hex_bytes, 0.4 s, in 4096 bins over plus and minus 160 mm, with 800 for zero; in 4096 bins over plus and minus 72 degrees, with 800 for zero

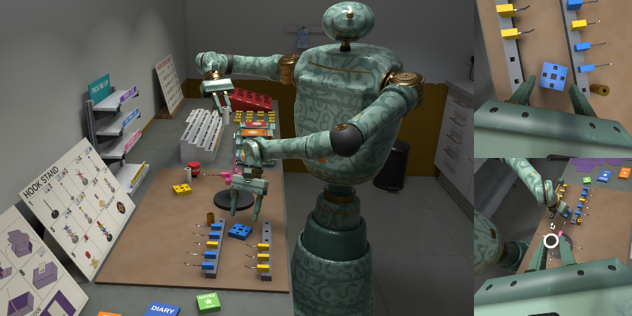R -41 418 1444, 32 70 -64, -89 0 -45, 24. L 24 679 1174, -19 90 -40, -90 1 44, 67. Base. Camera 1549, 0 38 92, 100 0 0

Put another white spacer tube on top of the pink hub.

92680193A800800800FFF7DD8119797FE7E77FE63C800800800
